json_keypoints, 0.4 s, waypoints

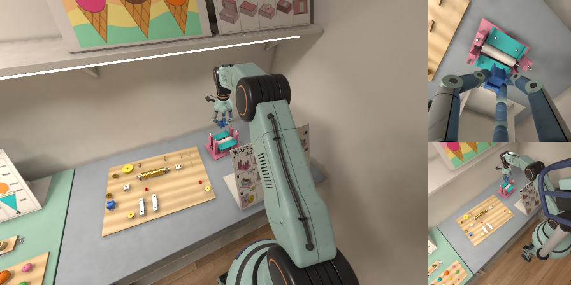R 635 -139 207, 0 -4 -100, 7 -100 4, 18, tips 0 -24 147, 9 9 148, -9 9 147. Base. Camera 41 178 754, 63 -28 -72, -40 -91 0
{"arm": {"points": [635.2, -133.3, 326.8, 634.1, -119.8, 206.1, 636.8, -157.3, 207.8], "thumb": [0.0, -24.5, 146.6], "index": [9.0, 9.3, 147.6], "middle": [-9.0, 9.3, 147.3]}, "base": [0.0, 0.0, 0.000]}

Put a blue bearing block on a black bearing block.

{"arm": {"points": [641.0, -211.2, 296.8, 641.5, -207.5, 176.4, 643.4, -229.6, 177.8], "thumb": [0.0, -11.3, 141.6], "index": [7.8, 2.3, 145.8], "middle": [-7.7, 2.7, 145.6]}, "base": [0.0, -0.2, 0.000]}
